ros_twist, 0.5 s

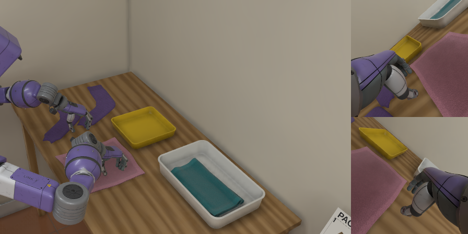R 531 -145 913, 6 1 -100, 98 17 6, 46, tips 15 16 124, 21 77 126, 4 77 126, -13 78 122. L 531 158 913, 5 -1 -100, -98 18 -6, 46, tips 15 -17 124, 21 -77 125, 4 -78 125, -12 -78 122. Base. Camera 2 -1292 2022, 48 67 -57, 83 -55 5

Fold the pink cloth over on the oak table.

right_twist: {linear: {x: 0.036, y: 0.082, z: -0.100}, angular: {x: -0.01, y: 0.10, z: -0.32}}
right_gripper: {position: 0.046}
right_thumb: {thumb_x: 0.000, thumb_y: 0.000, thumb_z: 0.000}
right_index: {index_x: 0.000, index_y: 0.000, index_z: 0.000}
right_middle: {middle_x: 0.000, middle_y: 0.000, middle_z: 0.000}
right_ring: {ring_x: 0.000, ring_y: 0.000, ring_z: 0.000}
left_twist: {linear: {x: 0.039, y: -0.049, z: -0.102}, angular: {x: 0.01, y: 0.10, z: 0.29}}
left_gripper: {position: 0.046}
left_thumb: {thumb_x: 0.000, thumb_y: 0.000, thumb_z: 0.000}
left_index: {index_x: 0.000, index_y: 0.000, index_z: 0.000}
left_middle: {middle_x: 0.000, middle_y: 0.000, middle_z: 0.000}
left_ring: {ring_x: 0.000, ring_y: 0.000, ring_z: 0.000}
cmd_vel: {linear: {x: 0.000, y: 0.000}, angular: {z: 0.000}}
